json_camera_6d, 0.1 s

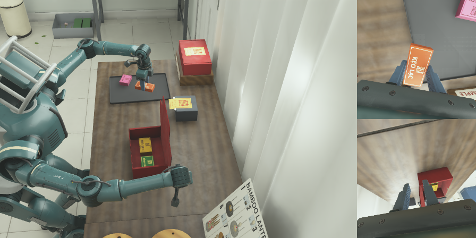R -20 243 1424, -13 24 96, -98 9 -15, 30. L -176 -176 1907, -3 70 71, 27 -68 68, 44. Base. Camera 1341, 3 -71 -71
{"right": {"position": [-0.020, 0.243, 1.424], "rotation": [0.121, 0.968, -0.221, -0.984, 0.088, -0.154], "gripper": 0.030}, "left": {"position": [-0.176, -0.176, 1.907], "rotation": [-0.963, -0.212, 0.167, 0.268, -0.679, 0.683], "gripper": 0.044}, "base": [0.000, 0.000, 0.000]}

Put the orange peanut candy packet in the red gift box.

{"right": {"position": [-0.020, 0.243, 1.424], "rotation": [0.121, 0.968, -0.221, -0.984, 0.088, -0.154], "gripper": 0.030}, "left": {"position": [-0.190, -0.135, 1.864], "rotation": [-0.913, -0.307, 0.269, 0.408, -0.635, 0.657], "gripper": 0.042}, "base": [0.000, 0.000, 0.000]}
